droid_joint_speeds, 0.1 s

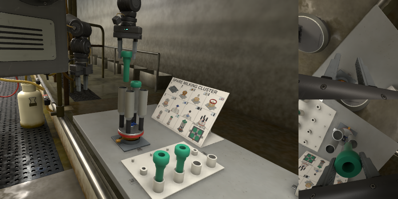R joints 116 -4 -112 81 -71 30 -27, 532 0 400, -1 -1 -100, -36 93 0, 50. L joints 96 34 -116 105 -67 -1 76, 500 261 214, 0 0 -100, 99 11 0, 35. Torso joints 895. Base. Camera -111 -530 460, 81 51 -29, 55 -83 7

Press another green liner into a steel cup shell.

[-0.11, -0.09, -0.03, -0.09, 0.04, -0.07, 0.02, 0.62, 0.00, -0.01, 0.00, 0.00, 0.00, 0.00, 0.00, 0.68, 0.001, 0.000, 0.000, 0.00]
